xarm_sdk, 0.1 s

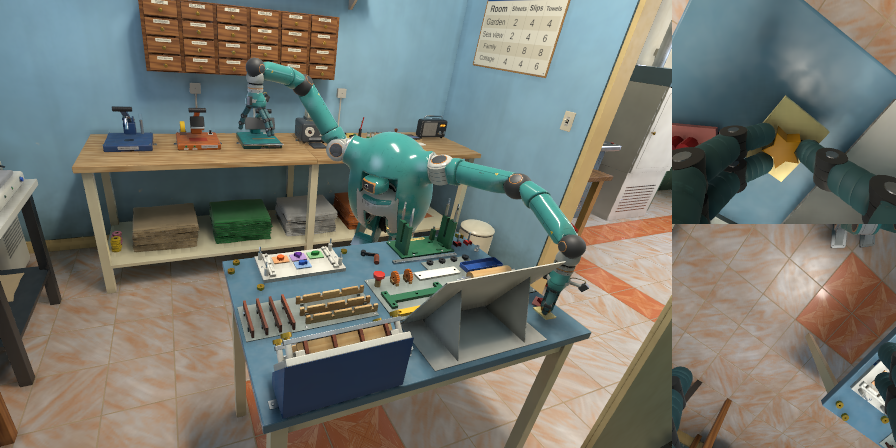R 373 -482 407, 0 0 -100, 0 100 0, 126, tips 0 -75 146, 12 74 147, -12 74 147. L 418 721 50, -1 1 -100, 99 -17 -1, 15, tips 0 18 145, 12 -14 146, -12 -15 146. Base. Camera 1662 486 805, -82 -36 -45, -44 89 9
right.set_servo_cartesian([373.0, -481.6, 407.4, 179.9, 0.0, 179.9])
right.set_gripper_position(850)
right.move_thumb(0.0, -74.9, 145.6)
right.move_index(11.5, 73.6, 146.7)
right.move_middle(-11.5, 73.6, 146.7)
left.set_servo_cartesian([417.8, 720.9, 50.5, -179.5, -0.5, 80.3])
left.set_gripper_position(103)
left.move_thumb(0.0, 17.6, 144.7)
left.move_index(11.5, -14.5, 146.4)
left.move_middle(-11.5, -14.9, 146.2)
base.move(0.0, 0.0, 0.0)

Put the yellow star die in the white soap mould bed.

right.set_servo_cartesian([373.2, -481.4, 407.7, 179.9, 0.0, 179.9])
left.set_servo_cartesian([405.7, 731.7, 68.3, -179.4, -0.4, 80.5])
left.set_gripper_position(3)
left.move_thumb(0.0, 5.3, 139.6)
left.move_index(11.5, -4.8, 142.9)
left.move_middle(-11.5, -6.3, 142.7)
base.move(0.0, 0.2, 0.0)
